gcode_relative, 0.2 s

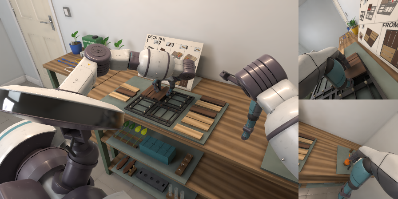R 645 -265 276, 0 0 -100, 97 -26 0, 119, tips 21 -14 152, 30 130 154, 6 130 155. L 863 342 49, -2 21 -98, 17 -96 -21, 40, tips 20 -26 153, 30 -86 155, 5 -87 154. Base. Camera 56 -382 753, 56 59 -57, 70 -72 -6

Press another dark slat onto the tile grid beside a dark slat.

T2 G91 G1 X-0.1 Y0.3 Z-2.0 A0.0 B0.0 C0.0 S25.3
